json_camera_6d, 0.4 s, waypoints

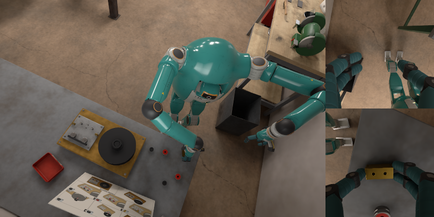R 136 275 1102, -14 42 90, -1 90 -43, 46, tips 0 -33 146, 12 30 147, -12 31 147. L 504 184 988, -15 44 89, -99 -10 -11, 62, tips 0 40 146, 12 -39 146, -12 -39 147. Base. Camera 1103, 14 -43 -89
{"right": {"position": [0.136, 0.275, 1.102], "rotation": [0.990, 0.073, 0.120, -0.014, 0.903, -0.430], "gripper": 0.046, "thumb": [0.000, -0.033, 0.146], "index": [0.012, 0.030, 0.147], "middle": [-0.012, 0.031, 0.147]}, "left": {"position": [0.504, 0.184, 0.988], "rotation": [-0.039, 0.892, -0.449, -0.988, -0.101, -0.114], "gripper": 0.062, "thumb": [0.000, 0.040, 0.146], "index": [0.012, -0.039, 0.146], "middle": [-0.012, -0.039, 0.147]}, "base": [0.000, 0.000, 0.000]}

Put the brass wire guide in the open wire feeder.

{"right": {"position": [0.137, 0.272, 1.097], "rotation": [0.990, 0.066, 0.122, -0.007, 0.903, -0.430], "gripper": 0.028, "thumb": [0.000, -0.019, 0.143], "index": [0.012, 0.020, 0.145], "middle": [-0.012, 0.021, 0.145]}, "left": {"position": [0.504, 0.184, 0.987], "rotation": [-0.041, 0.893, -0.449, -0.987, -0.105, -0.118], "gripper": 0.062, "thumb": [0.000, 0.040, 0.146], "index": [0.012, -0.039, 0.147], "middle": [-0.012, -0.039, 0.147]}, "base": [0.000, 0.000, 0.000]}
